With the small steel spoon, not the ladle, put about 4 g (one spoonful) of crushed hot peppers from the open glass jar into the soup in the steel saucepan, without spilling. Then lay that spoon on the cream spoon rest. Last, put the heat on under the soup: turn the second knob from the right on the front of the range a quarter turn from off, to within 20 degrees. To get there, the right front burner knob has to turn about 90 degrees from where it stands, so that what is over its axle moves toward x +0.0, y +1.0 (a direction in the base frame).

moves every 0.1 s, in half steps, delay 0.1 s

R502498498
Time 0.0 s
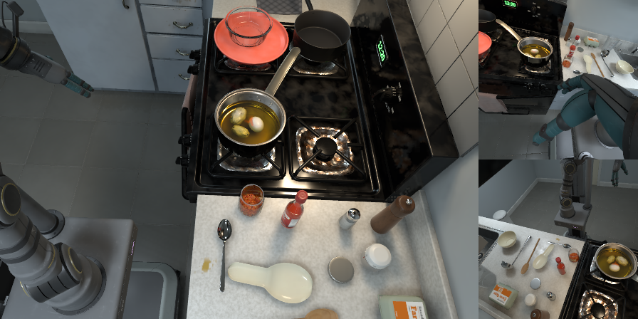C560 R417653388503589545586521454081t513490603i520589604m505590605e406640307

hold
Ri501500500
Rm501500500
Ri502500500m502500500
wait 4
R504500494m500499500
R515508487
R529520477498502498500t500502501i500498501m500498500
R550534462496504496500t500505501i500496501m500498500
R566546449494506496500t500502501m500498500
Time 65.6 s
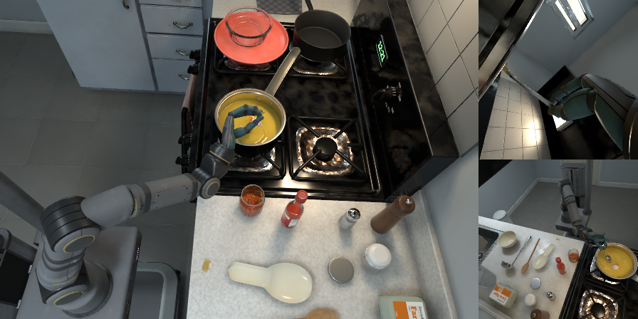C560 R526675384592483535461450577000t512534605i520544605m505547606e434660306

hold
hold
hold
Rt503508497m500496498
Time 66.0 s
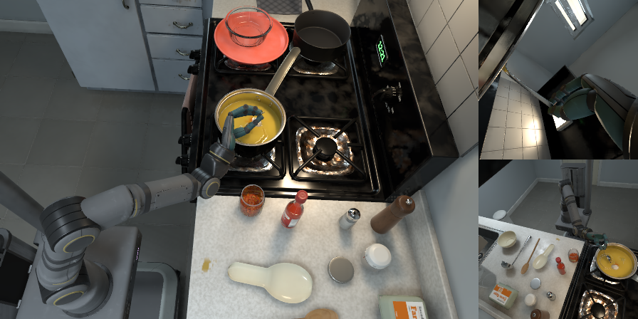C560 R526675384592483535461450577000t512534605i520544605m505547606e434660306

hold
hold
hold
hold
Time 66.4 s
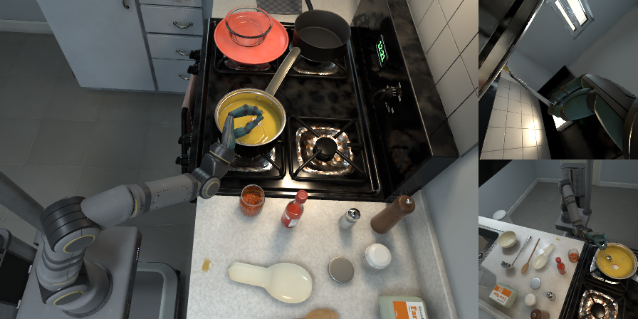C560 R526675384592483535461450577000t513534604i520544605m506546606e434660306

hold
hold
hold
hold
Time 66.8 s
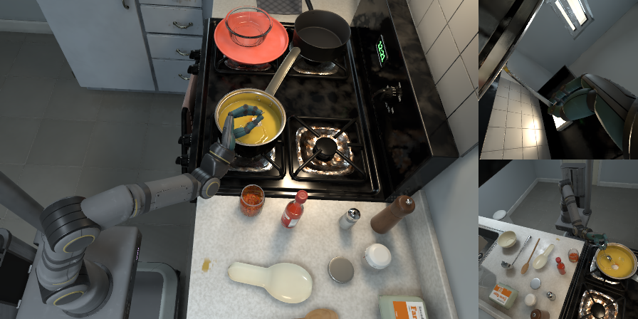C560 R526675384592483535461450577000t513534604i520544605m506546606e434660306

hold
hold
hold
hold
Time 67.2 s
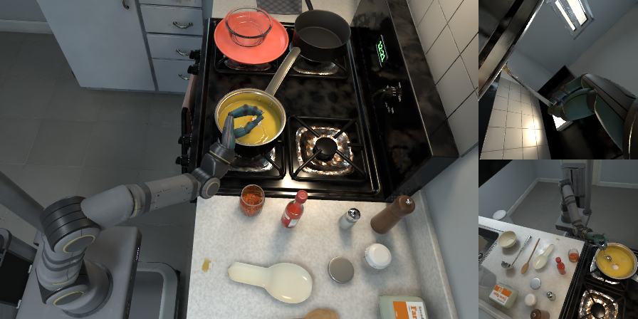C560 R526675384592483535461450577000t513534604i520544605m506546606e434660306

hold
hold
hold
hold
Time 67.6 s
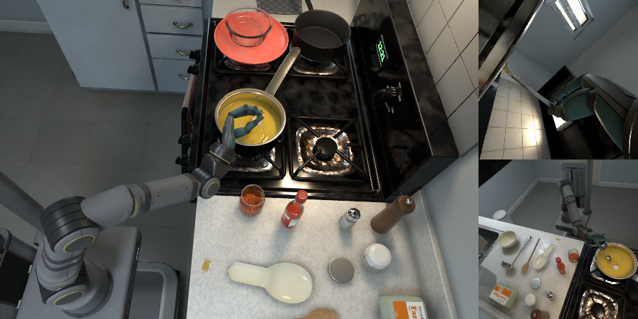C560 R526675384592483535461450577000t513534604i520544605m506546606e434660306

hold
hold
Rm499495498
hold
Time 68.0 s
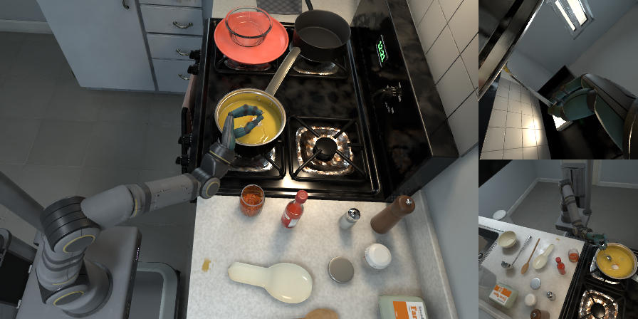C560 R526675384592483535461450577000t513534604i520544605m506546606e434660306

hold
hold
hold
hold
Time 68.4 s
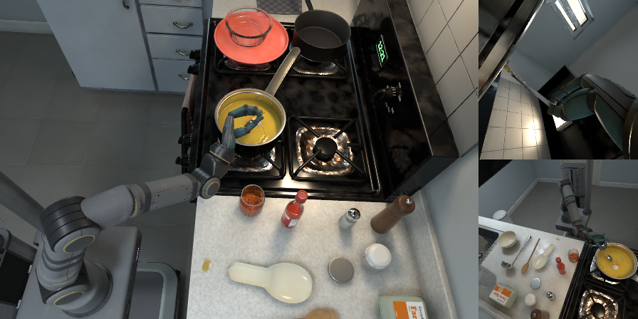C560 R526675384592483535461450577000t513534604i520544605m505546606e434660306

hold
hold
hold
hold
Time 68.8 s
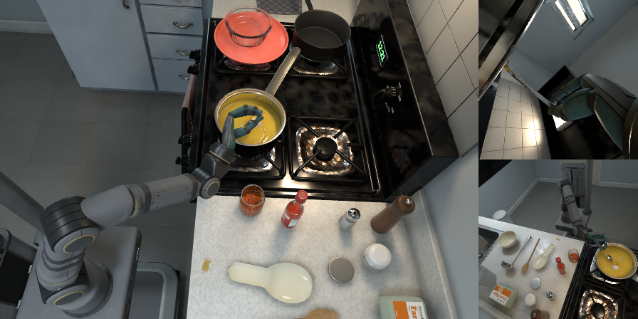C560 R526675384592483535461450577000t513534604i520544605m505546606e434660306

hold
hold
hold
hold
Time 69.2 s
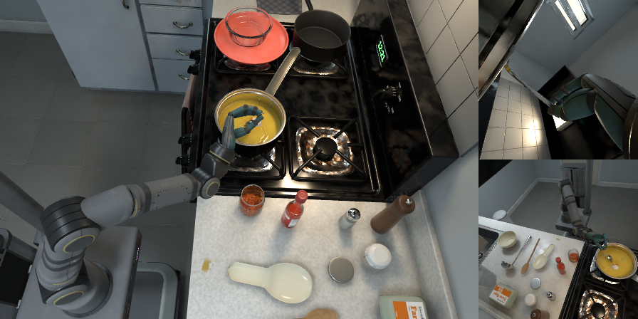C560 R526675384592483535461450577000t513534604i520544605m505546606e434660306

R496490500494500496500
R490482502488500492500
R482468503479500483500
R476460507471500479500
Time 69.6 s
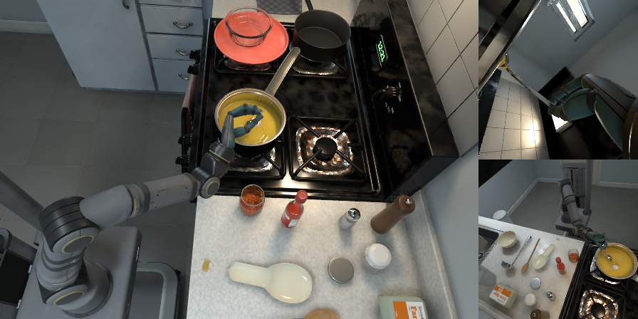C560 R525673384592482536460453579000t513534604i520544605m505546606e433660305

R472452509465500475500
R470448511463500475500
R470448509463500473500
R470448507463500473500
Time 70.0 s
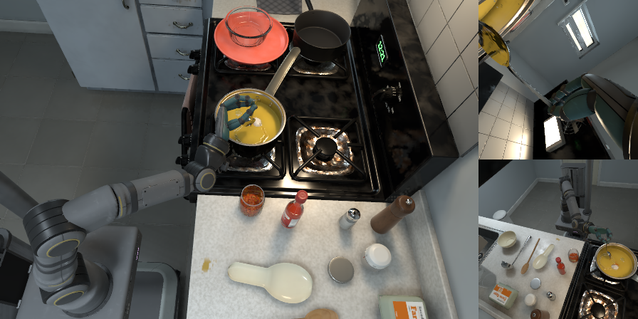C560 R520666386589477540455475586000t513534604i520544605m505546605e428658302

R470454501463496473500
R468462491465492473500
R471476475467488471500
R472490459469484471500
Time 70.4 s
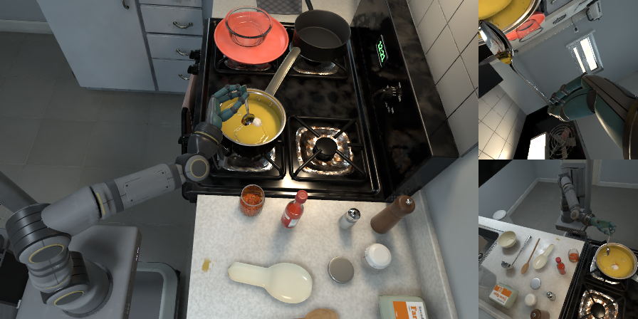C560 R514658387583472547451503587000t513534604i520544605m505545605e422656299

R472500449471478471500
R472504443471476473500
R472506443471476473500
R472506441471476473500
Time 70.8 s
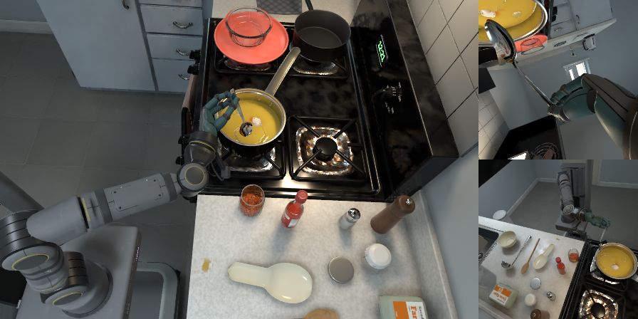C560 R509657380572468562445527579000t513534604i521545605m505545605e418655296

R474508443471474473500
R478510441471474475500
R484516441469474477500t500507497m500497498
R486520441467474479500
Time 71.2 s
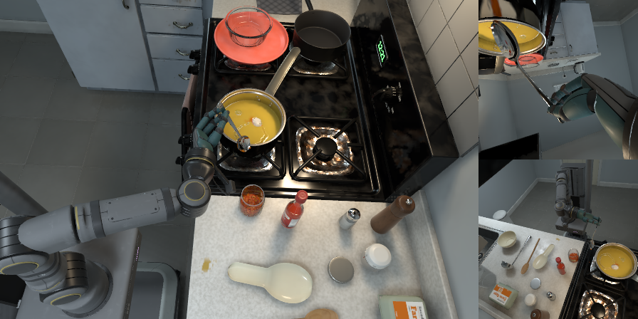C560 R503658370556470577440549563000t514534604i521545605m505545605e417655294

R490524442467474481500
R490526442467474481500
R492526442465474481500
R492526442465474481500
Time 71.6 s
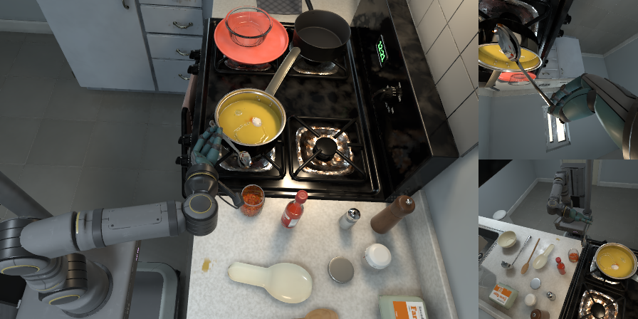C560 R500663361540480589439567542000t513534604i521545606m505544605e419655294

R492524442465474481500
R492526442467474483500
R492526444465474481500
R492526444465474481500
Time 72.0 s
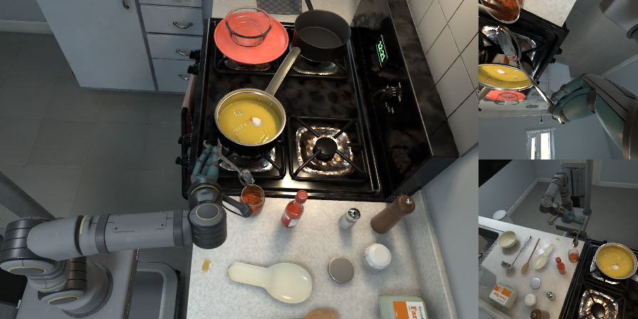C560 R498668351524496597444581517000t513534604i521545606m505544604e422656294

R494530442467476481500
R496536440467478479500
R503550434469480477500
R509562426471480473500t499507498i498494498m500499500
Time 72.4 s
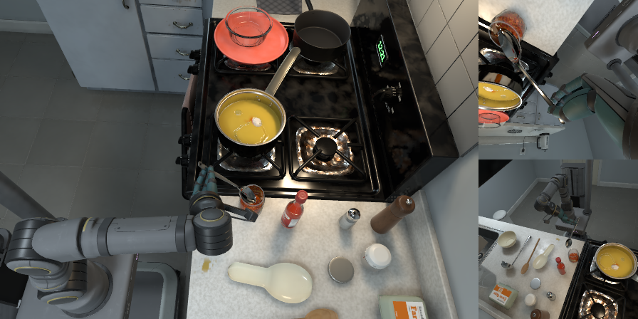C560 R497674341510515598453588492000t513534604i521546606m505544604e425656294

R517574421475482471500
R521580417475484467500
R521584417475484467500
R519584417475484467500
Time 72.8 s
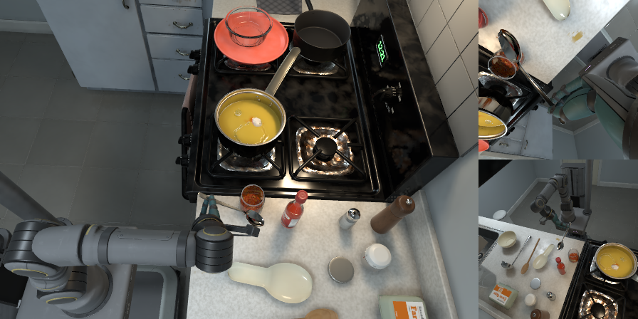C560 R499686328503529596470592473000t513534604i520546606m505545605e424656293

R519584417475484467500
R519584417475486467500
R519582417475486467500
R519578421477486469500
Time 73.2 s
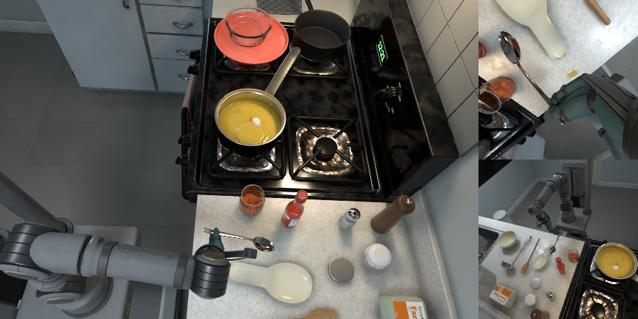C560 R502702313501542591492590458000t513534604i520546606m505545605e423656292

R517564435481488473500
R512550452485492481500
R505528472490496490500
R503512486
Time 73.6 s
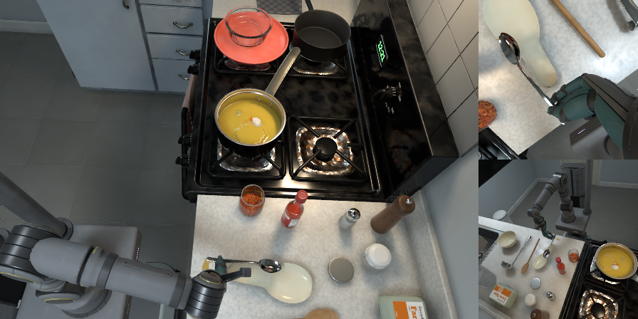C560 R504714301502552585510585448000t513534604i520546606m505544605e422656291

hold
R502500498500500498500
hold
hold
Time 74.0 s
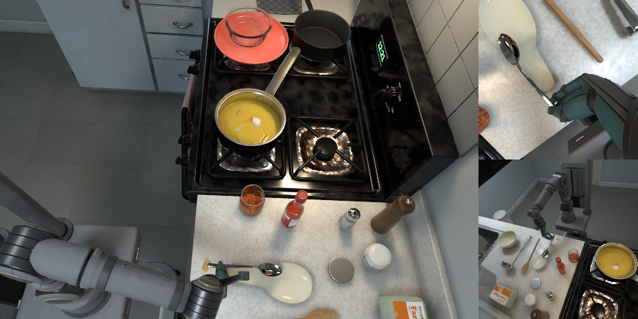C560 R505716299503554584512583446000t513534604i520546606m505544605e422656291

R500498500
hold
hold
hold
